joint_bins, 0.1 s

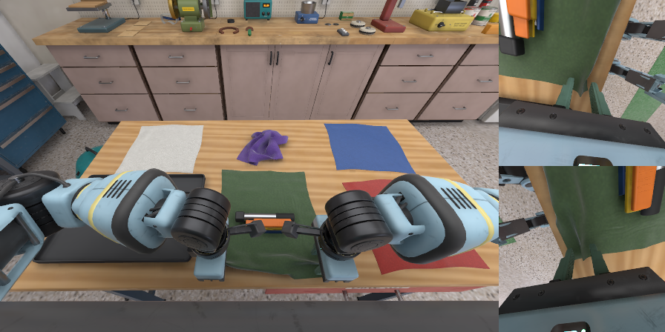R joints 90 45 -88 140 69 -94 5, 294 -158 887, 1 -1 -100, 100 -1 1, 30. L joints 89 26 -87 131 70 -97 12, 295 67 887, 0 -1 -100, -100 1 0, 30. Torso joints 449. Base. Head 0 49. Camera 167 0 1360, 66 0 -75, 0 -100 0

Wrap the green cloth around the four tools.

127 128 127 128 126 129 128 70 127 128 127 128 126 129 128 70 128 128 128 128 128 128
